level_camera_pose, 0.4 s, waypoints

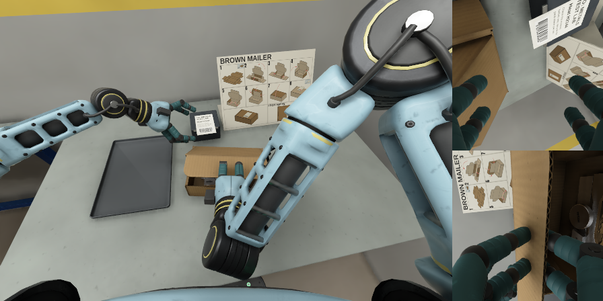R 13 397 244, 3 44 90, -1 90 -43, 0, tips 18 -3 130, 19 12 129, -19 10 132, -19 -3 129. L -121 399 414, 67 65 34, -2 -45 89, 79, tips 19 48 131, 19 -47 131, -19 -48 131, -19 48 131. Base. Head 0 52. Camera 1435, 0 79 61, 100 0 0
R503599311503544590499590457000t500500500i500500500m500500500r500500500 L470600354567565534498455589079t500500500i500500500m500500500r500500500 B500500500 E500500

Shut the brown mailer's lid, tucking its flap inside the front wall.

R503600311503545589499589455000t500511496i500481489m500473484r500511495 L487604355572570505486507599080t500500499
